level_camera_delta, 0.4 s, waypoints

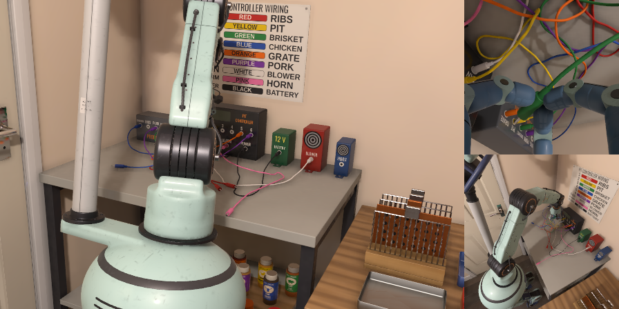R -110 383 1569, -18 97 17, -96 -13 -25, 7, tips 0 -15 132, 8 6 131, -8 6 131. Base. Camera 529, 1 30 95, 100 -4 0

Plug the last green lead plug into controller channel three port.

R566548549507532504493t500511492i495489493m502490495
